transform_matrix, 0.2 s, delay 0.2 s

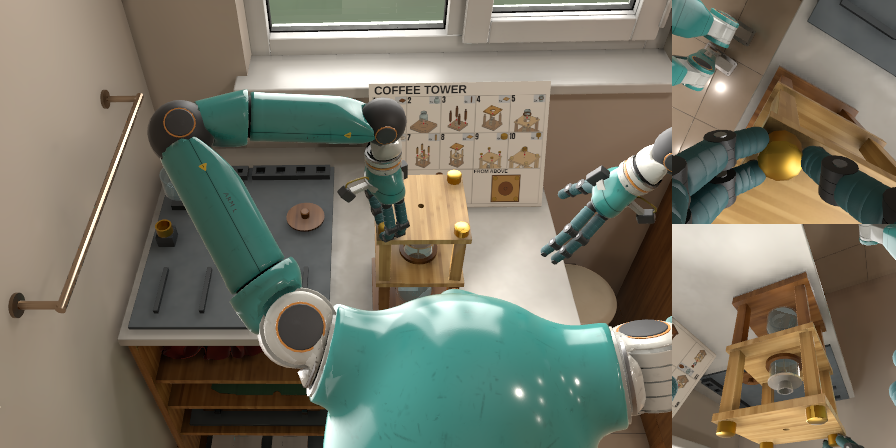R 328 -171 1133, 14 53 -84, -97 24 0, 126, tips 0 -75 146, 12 74 147, -12 74 147. L 320 129 1108, 1 -3 -100, 85 52 -1, 19, tips 0 18 145, 12 -17 146, -12 -18 147. Base. Camera -471 95 1971, 67 10 -74, 11 -99 -4
right matrix: -0.201 -0.970 0.136 0.328 -0.813 0.242 0.529 -0.171 -0.546 -0.005 -0.838 1.133; gripper: 0.126; thumb: 0.000 -0.075 0.146; index: 0.012 0.074 0.147; middle: -0.012 0.074 0.147
left matrix: -0.523 0.853 0.010 0.320 0.852 0.523 -0.031 0.129 -0.032 -0.008 -0.999 1.108; gripper: 0.019; thumb: 0.000 0.018 0.145; index: 0.012 -0.017 0.146; middle: -0.012 -0.018 0.147
base: 0.000 0.000 0.000

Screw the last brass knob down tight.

right matrix: -0.201 -0.970 0.136 0.328 -0.813 0.242 0.529 -0.171 -0.546 -0.004 -0.838 1.133
left matrix: 0.410 0.912 -0.021 0.322 0.911 -0.411 -0.026 0.127 -0.032 -0.009 -0.999 1.107; gripper: 0.004; thumb: 0.000 0.006 0.140; index: 0.012 -0.009 0.144; middle: -0.012 -0.006 0.143
